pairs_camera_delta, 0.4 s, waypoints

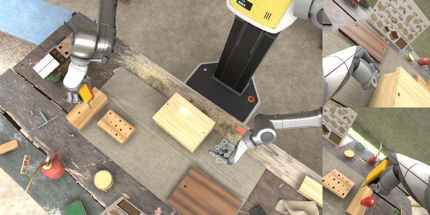R -303 -52 1101, 1 41 91, -53 77 -34, 35, tips 14 25 133, 26 76 135, 8 77 134, -11 47 60. L 213 186 1200, -87 -9 48, 10 -99 0, 0, tips 22 -48 87, 19 -52 135, 6 -47 81, -11 -43 72. Base. Camera 2055, 2 -40 -92

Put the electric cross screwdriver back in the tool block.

R: position x=-60 y=+12 z=+15 rotation rx=-0.2 ry=-0.5 rz=+0.4 grip=-15 thumb thumb_x=+0 thumb_y=+41 thumb_z=-17 index index_x=-4 index_y=-22 index_z=-7 middle middle_x=-2 middle_y=-20 middle_z=-7 ring ring_x=+0 ring_y=+0 ring_z=+0 | L: position x=+0 y=+0 z=+1 rotation rx=-0.1 ry=+0.1 rz=-0.2 thumb thumb_x=+0 thumb_y=+0 thumb_z=+0 index index_x=+0 index_y=+1 index_z=+0 middle middle_x=+0 middle_y=+0 middle_z=+0 ring ring_x=+0 ring_y=+0 ring_z=+0 | base forward=+0 left=+0 turn_left=+0.0
